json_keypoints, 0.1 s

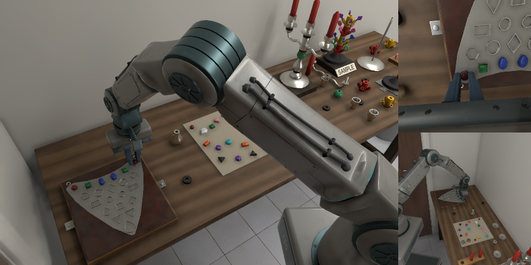R 536 -350 48, 1 1 -100, 88 47 1, 13. Base. Camera 381 229 746, -4 -70 -71, -100 3 2
{"arm": {"points": [534.8, -351.1, 168.2, 521.3, -357.9, 48.0, 550.1, -342.6, 48.4]}, "base": [0.0, 0.0, 0.000]}

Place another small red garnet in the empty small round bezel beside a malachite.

{"arm": {"points": [534.9, -351.1, 162.1, 526.9, -355.0, 42.0, 544.6, -345.6, 42.2]}, "base": [-0.2, 0.0, 0.000]}
